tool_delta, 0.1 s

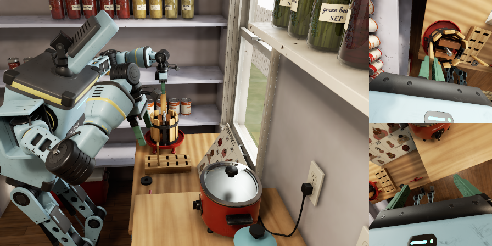R -125 514 924, 26 97 -2, -7 0 -100, 110. L -116 686 1725, 1 100 -3, 10 -3 -99, 9. Base. Camera 1004, 0 46 89, 100 -1 0

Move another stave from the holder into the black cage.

R500500500 L499501524500500500491 B500500500
